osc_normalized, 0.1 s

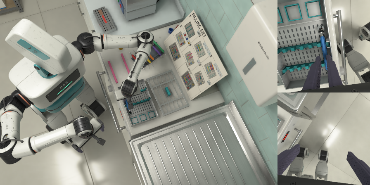R 430 -92 235, 0 0 -100, 0 -100 0, 128. L 361 219 49, -12 7 -99, -47 -88 0, 15. Base. Camera 746 -164 1576, -22 28 -93, 73 68 3

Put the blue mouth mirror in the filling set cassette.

[0.000, 0.000, 0.000, 0.000, 0.000, 0.000, -1.00, 0.001, 0.001, 0.020, 0.000, 0.000, 0.000, 0.77, 0.000, 0.000, 0.000]
